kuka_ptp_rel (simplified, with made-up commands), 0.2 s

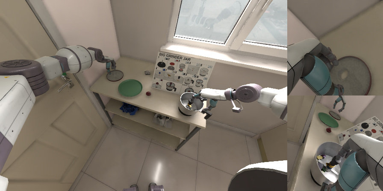R joints 12 89 -29 118 95 -25 -27, 496 -398 943, 9 7 -99, 72 69 11, 52, tips 21 9 153, 21 109 154, 9 55 93. L joints 89 27 -100 47 90 -34 4, 956 232 901, 0 0 -100, -95 31 0, 55, tips 21 -20 153, 33 -96 155, 9 -96 154. Torso joints 550. Base. Camera 125 -3 1524, 63 -5 -78, -7 -100 0

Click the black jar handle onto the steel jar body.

R: PTP_REL {A1 -0.25, A2 1.92, A3 -0.08, A4 1.09, A5 1.71, A6 1.41, A7 -0.36}
R: GRIP(46.6)
L: PTP_REL {A1 0.24, A2 0.89, A3 -0.39, A4 1.61, A5 -0.75, A6 0.34, A7 1.23}
L: GRIP(54.8)
